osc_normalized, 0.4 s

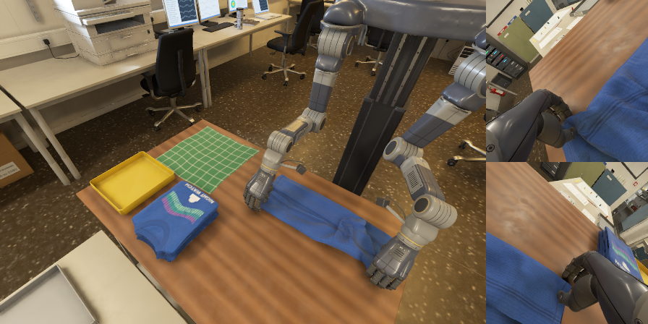R 519 -181 816, -5 0 -100, 100 0 -5, 27, tips 15 26 124, 21 68 125, 4 68 126, -12 68 122, -28 71 109. L 504 213 815, -4 0 -100, -98 17 4, 21, tips 15 -29 125, 21 -65 125, 4 -66 125, -12 -66 122, -28 -68 109. Base. Camera 977 95 1514, -58 -46 -68, -63 78 1

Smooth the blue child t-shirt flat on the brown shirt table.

[-0.003, 0.001, -0.003, 0.000, 0.000, 0.000, 0.59, 0.000, 0.026, -0.003, 0.000, -0.020, -0.003, 0.000, -0.019, -0.003, 0.000, -0.028, 0.000, -0.001, -0.039, 0.000, 0.000, 0.001, -0.004, 0.000, 0.000, 0.000, 0.78, 0.004, -0.071, -0.015, 0.002, 0.023, -0.008, 0.000, 0.010, -0.002, 0.005, 0.035, 0.000, -0.005, 0.031, 0.000, 0.000, 0.000, 0.000]
